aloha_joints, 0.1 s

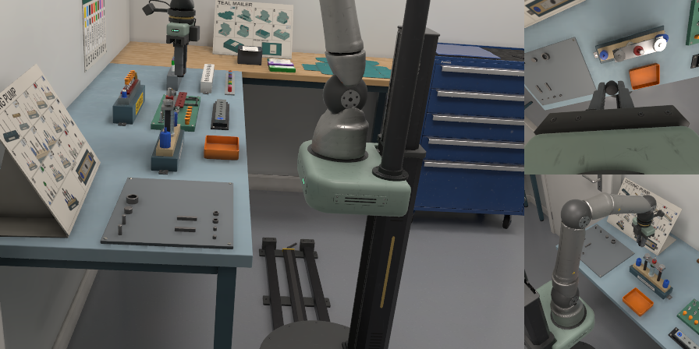R joints -5 8 -9 107 1 66 6, 471 -21 259, 0 0 -100, -17 -99 0, 22. Torso joints 544. Base. Camera 348 1527 598, -7 -93 -37, -100 4 7
[-0.086, 0.138, -0.148, 1.863, 0.025, 1.146, 0.099, 0.20, 0.544, 0.000, 0.000, 0.000]

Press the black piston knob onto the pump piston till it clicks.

[-0.022, 0.188, -0.183, 1.764, 0.035, 1.195, -0.001, 0.00, 0.544, 0.000, 0.000, 0.000]
